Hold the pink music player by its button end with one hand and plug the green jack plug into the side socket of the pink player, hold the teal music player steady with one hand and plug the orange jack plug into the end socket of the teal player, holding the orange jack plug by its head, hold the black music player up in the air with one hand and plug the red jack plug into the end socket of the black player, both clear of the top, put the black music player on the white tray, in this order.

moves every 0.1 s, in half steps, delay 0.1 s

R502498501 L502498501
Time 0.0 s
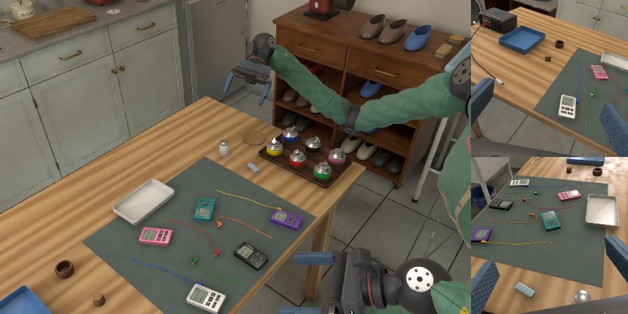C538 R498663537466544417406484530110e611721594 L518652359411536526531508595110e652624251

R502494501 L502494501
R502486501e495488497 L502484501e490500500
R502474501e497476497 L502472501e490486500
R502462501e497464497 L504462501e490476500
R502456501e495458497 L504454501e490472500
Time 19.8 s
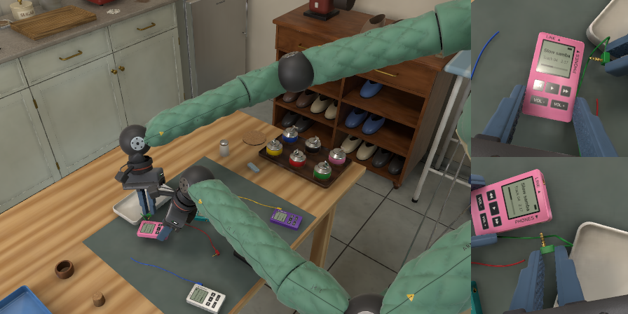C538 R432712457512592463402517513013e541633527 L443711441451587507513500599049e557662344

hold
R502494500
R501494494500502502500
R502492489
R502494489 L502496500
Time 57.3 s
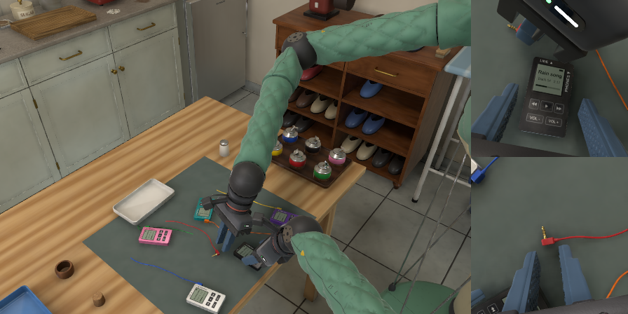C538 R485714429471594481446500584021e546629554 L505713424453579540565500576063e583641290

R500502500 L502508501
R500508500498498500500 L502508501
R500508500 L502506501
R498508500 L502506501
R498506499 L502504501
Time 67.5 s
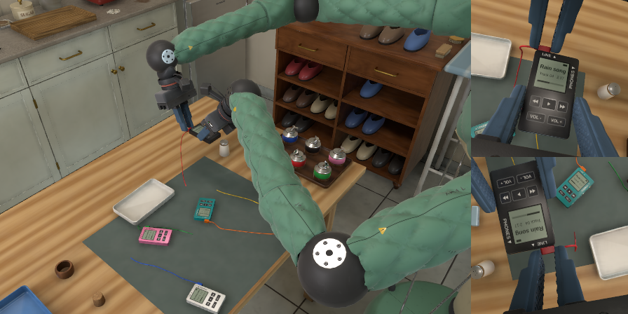C538 R458667500527593477436499423013e552600579 L473666493453578540564500577049e537630351

L505496497
hold
hold
hold
hold
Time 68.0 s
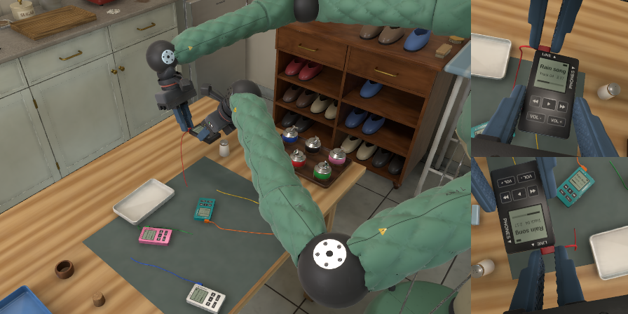C538 R458667500527594477436499423013e552600579 L473666493452578540564500576049e538630351

hold
R503496497500500500500
hold
hold
hold
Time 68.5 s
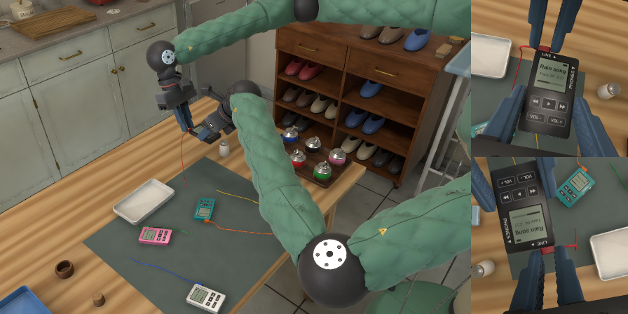C538 R459667500527593477436499423013e552600579 L473666493453578540564500577049e538630350

R502496500500500500510
R502496500500500500508
hold
hold
hold
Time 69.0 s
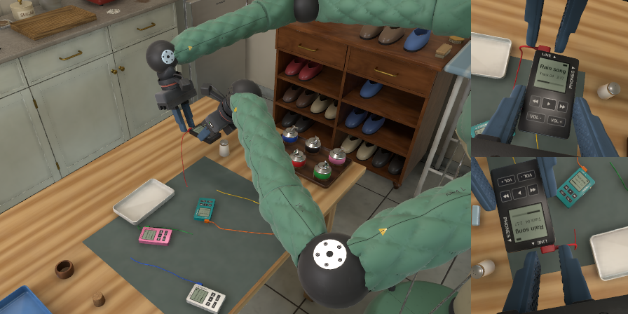C538 R459667500527593477436499423021e552600579 L473666493453578540564500577049e538630350

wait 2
R497488503500500502500
R490476511
R491464525500502502500
R501456537 L501496498
R514458550 L492504494500496498500
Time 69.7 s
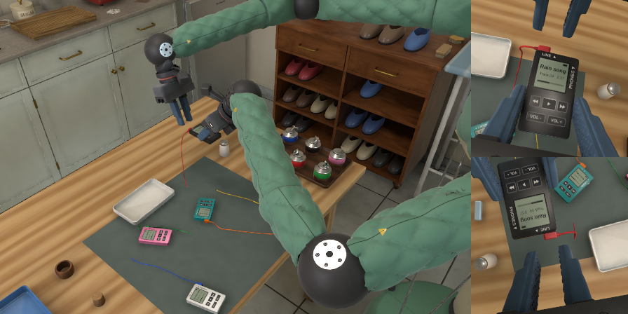C538 R457662504526594477436499423021e552599580 L473666493453578540564500577049e538630350

R529470553 L477516489500494498500
R532480550 L458530479499482494500
R525482535 L441540469498468490500
R512488516 L432542463495452489500
L427542460495440489500
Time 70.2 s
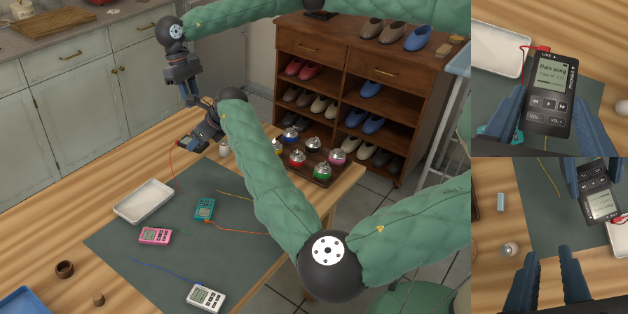C538 R462656516526594477436498423021e559596591 L462674488451582530550498587049e537632353

R501496498 L429538461496432491500
L433536460495426495500
L438532463496426499500
L442532464495426503500
R503496497 L444536464494426508500
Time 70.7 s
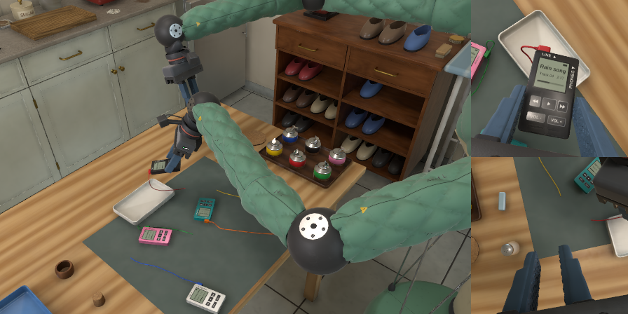C538 R462656516526594477436499423021e560595591 L443685479449586494488500599049e536635370

L447542465495428512500
L451550468495436514500
L459556473495448515500
L473552480496466511500
L487544489497484507500
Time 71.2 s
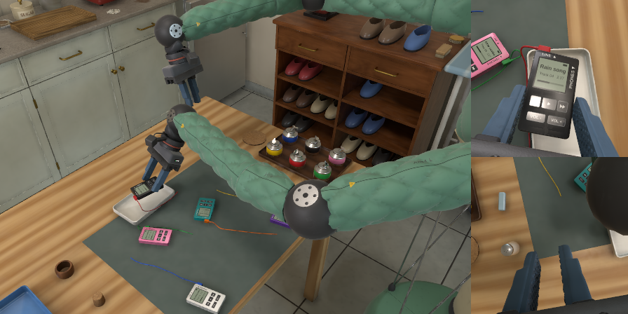C538 R462656516526594477436499423021e560595591 L430699471453580462437500578049e536639392

L497526495
hold
hold
hold
L496510507
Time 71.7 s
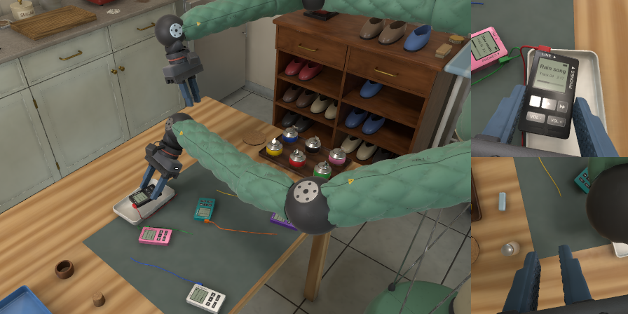C538 R463656516526594477436499423021e560595591 L429704471453579460434499575049e537641397

L489522515
L485532522
L483536523
L490532517
L497522505
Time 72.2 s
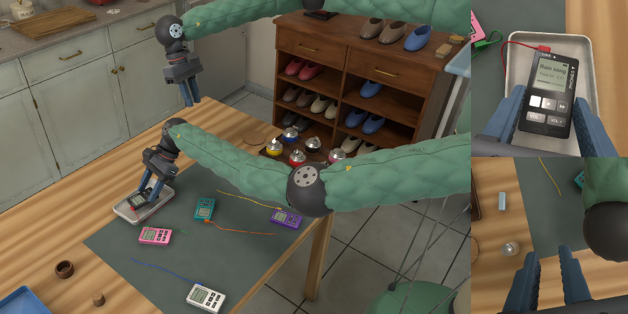C538 R462656516526594477436499423021e560595591 L424713476454579460434499575049e539641408

L501514498
L503510497
hold
hold
hold
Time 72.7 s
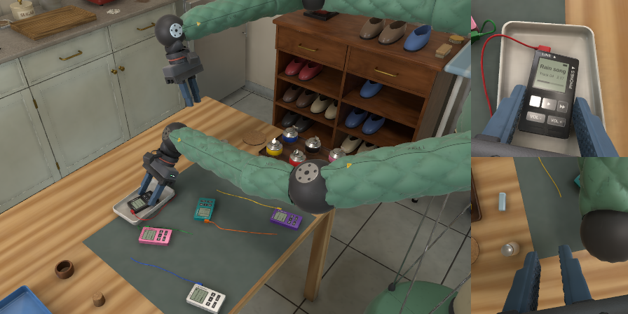C538 R463656516526594477436499423021e560595591 L424716476453579460434499575049e540642412

hold
L505496495
hold
L503496495
hold
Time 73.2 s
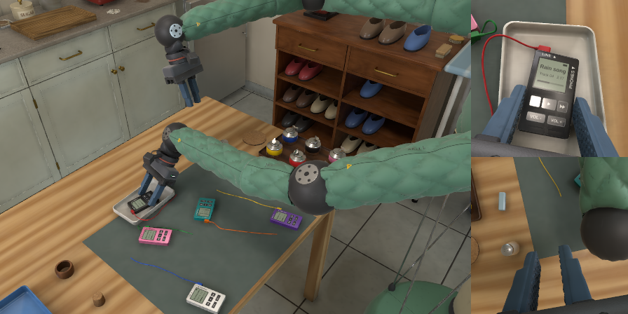C538 R462656516526594477436499423021e560595591 L424716476453579460434499575049e540642411

L505494497
hold
hold
L503494497
L503494497500500500510
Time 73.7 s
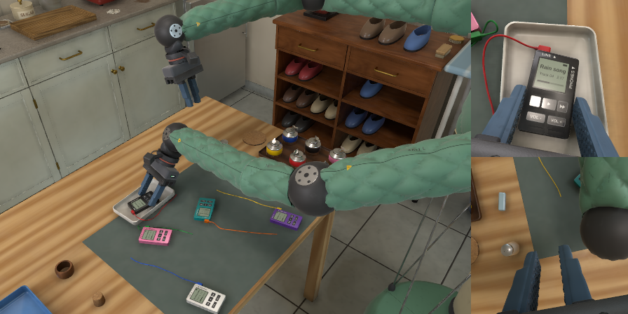C538 R462656516526594477436499423021e560595591 L425716476453579460434499575049e540642411

L503496497500500500508
hold
hold
hold
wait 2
L502488500
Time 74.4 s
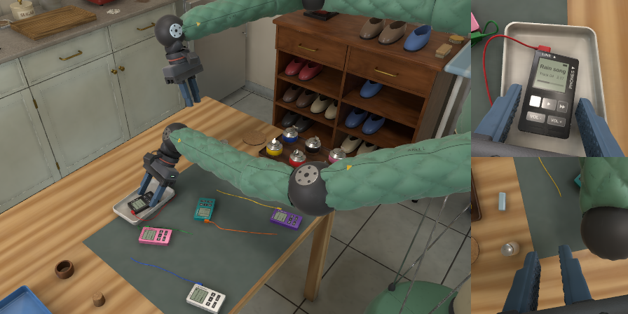C538 R462656516526594477436499423021e560595591 L425716476453579460434499575057e540642411

L500476502
L502458500
L506440492
L513422478
L523412466
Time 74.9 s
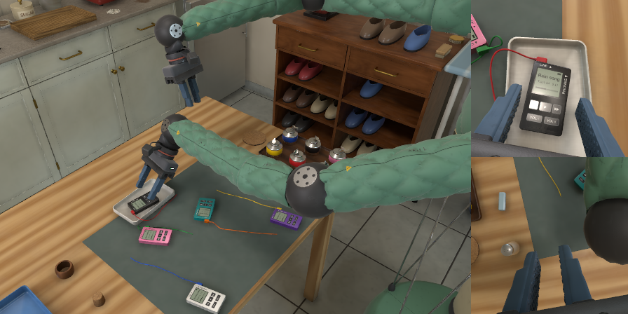C538 R462656516526594477436499423021e560595591 L425706475453579460434499575057e538640407

L529414456
L531422458
L525440465
L515456478
R502498500 L509474488
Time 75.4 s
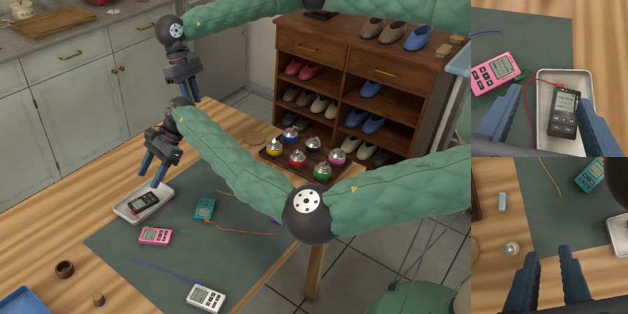C538 R463656516526594477436499423021e560595591 L431687466453579460434499575057e535637387

L505486495
hold
hold
hold
L503496497
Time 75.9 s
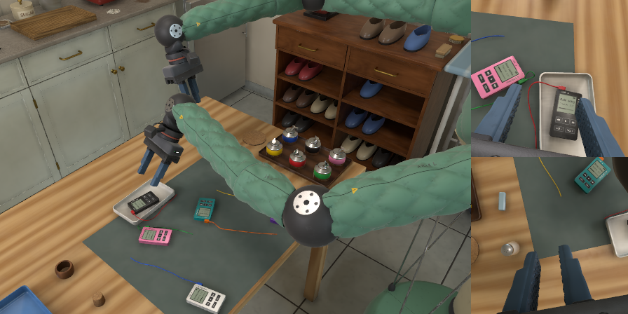C538 R462656516526594477436499423021e560595591 L432685465453579460434499575057e535636385

hold
hold
R501496498
hold
hold
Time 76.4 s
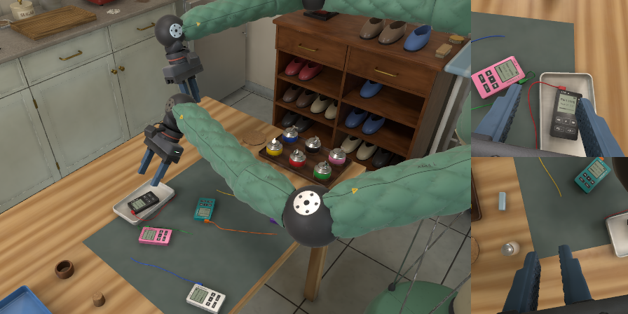C538 R462656516526594477436499423021e560595591 L432685465453579460434499575057e535636385

R503496497
done
